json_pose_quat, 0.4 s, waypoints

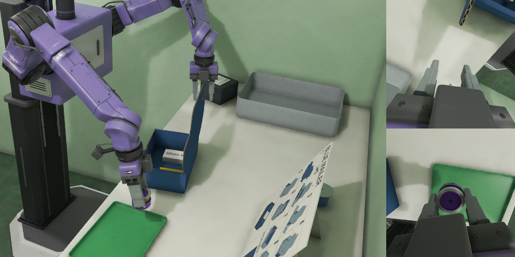R 564 -425 876, 20 7 -98, 35 -94 1, 49. L 519 114 916, 5 1 -100, -92 -39 -5, 44. Base. Camera 1028 -1306 1670, -30 81 -51, 92 39 7
{"right": {"position": [0.564, -0.425, 0.876], "rotation": [0.016, -0.978, -0.177, -0.105], "gripper": 0.049}, "left": {"position": [0.519, 0.114, 0.916], "rotation": [0.017, -0.833, 0.553, -0.019], "gripper": 0.044}, "base": [0.000, 0.000, 0.000]}

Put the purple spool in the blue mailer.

{"right": {"position": [0.538, -0.299, 0.880], "rotation": [0.049, -0.876, -0.471, -0.091], "gripper": 0.046}}
